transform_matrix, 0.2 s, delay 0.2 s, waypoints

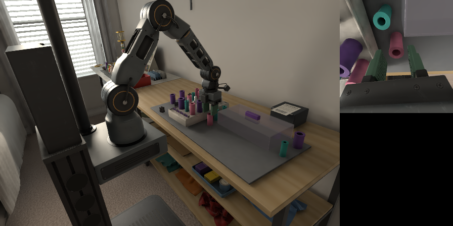R 474 -53 86, -1 0 -100, 3 -100 0, 42. Base. Camera -175 -673 510, 50 75 -43, 81 -59 -8
matrix: 1.000 0.030 -0.008 0.474 0.030 -1.000 -0.002 -0.053 -0.008 0.002 -1.000 0.086; gripper: 0.042
base: 0.000 0.000 0.000

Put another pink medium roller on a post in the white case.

matrix: 1.000 0.030 -0.007 0.475 0.030 -1.000 -0.005 -0.052 -0.007 0.005 -1.000 0.061
base: 0.000 0.000 0.001
